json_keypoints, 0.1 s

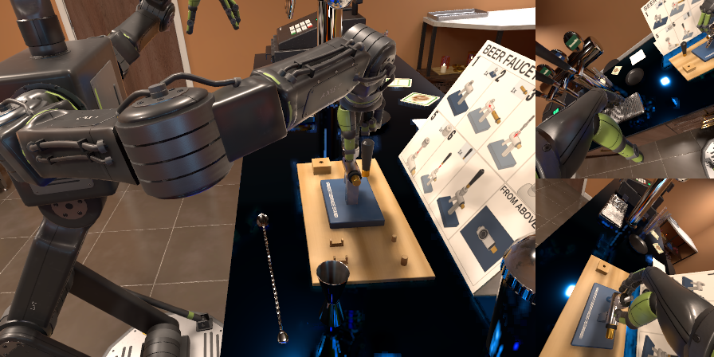R 543 -159 1079, 0 -1 -100, 35 94 -1, 32, tips 15 23 124, 24 71 126, 7 70 125, -10 40 66, -22 39 59. L 322 261 1250, 0 0 -100, -100 0 0, 96, tips 15 12 123, 21 -106 124, 4 -106 125, -13 -107 122, -28 -104 102. Base. Camera 329 -750 1406, 8 85 -53, 99 -14 -8
{"right": {"points": [543.9, -158.5, 1198.7, 534.3, -183.9, 1078.9, 552.6, -134.7, 1078.5], "thumb": [15.0, 22.9, 124.3], "index": [24.2, 70.7, 125.6], "middle": [6.6, 70.0, 124.9], "ring": [-9.8, 40.3, 65.7], "little": [-21.6, 39.2, 59.3]}, "left": {"points": [321.8, 260.9, 1370.1, 263.5, 260.5, 1250.2, 379.5, 260.6, 1250.0], "thumb": [15.0, 12.0, 123.1], "index": [21.1, -105.7, 124.2], "middle": [4.0, -106.2, 125.3], "ring": [-12.6, -106.9, 121.5], "little": [-28.2, -104.4, 102.2]}, "base": [0.0, 0.0, 0.000]}

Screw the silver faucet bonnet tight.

{"right": {"points": [543.6, -158.3, 1197.5, 546.2, -185.3, 1077.8, 541.1, -133.1, 1077.3], "thumb": [15.5, 22.9, 124.0], "index": [24.2, 70.0, 125.6], "middle": [6.6, 69.8, 124.9], "ring": [-9.8, 40.3, 65.4], "little": [-21.3, 38.7, 59.5]}, "left": {"points": [322.0, 261.2, 1370.0, 263.6, 260.7, 1250.2, 379.6, 260.8, 1249.8]}, "base": [-0.1, 0.0, 0.000]}
